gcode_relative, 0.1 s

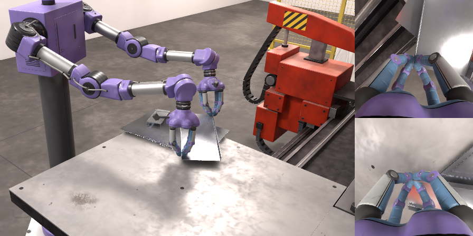R 794 -337 46, 8 -24 -97, 48 86 -18, 3, tips 0 -14 177, 11 -3 177, 0 9 176, -10 -1 179. L 838 62 47, 20 -31 -93, -35 -91 23, 5, tips 0 13 177, 10 0 178, 2 -12 177, -9 1 175. Camera 1133 -1671 898, -23 86 -45, 96 28 4

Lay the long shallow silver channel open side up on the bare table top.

T1 G91 G1 X0.0 Y-0.5 Z14.1 A0.0 B0.0 C0.0 S0.0
T2 G91 G1 X0.4 Y0.8 Z13.4 A0.0 B0.0 C0.0 S0.0
